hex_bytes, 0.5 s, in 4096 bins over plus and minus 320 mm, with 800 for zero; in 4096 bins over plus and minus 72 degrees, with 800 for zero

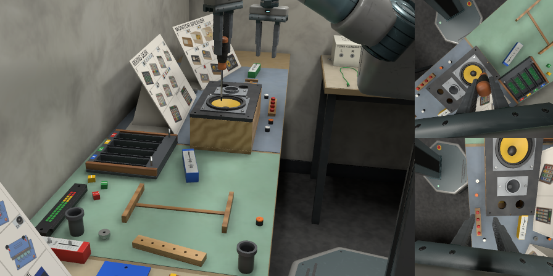R 215 420 1632, 0 100 0, -94 0 35, 46. L 48 345 1377, 0 100 0, -66 0 -76, 29. Base. Camera 1451, 0 42 91, 100 -1 0

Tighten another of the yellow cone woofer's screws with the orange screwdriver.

800800800800800800A398CA7B48098067F917EFFF800800800
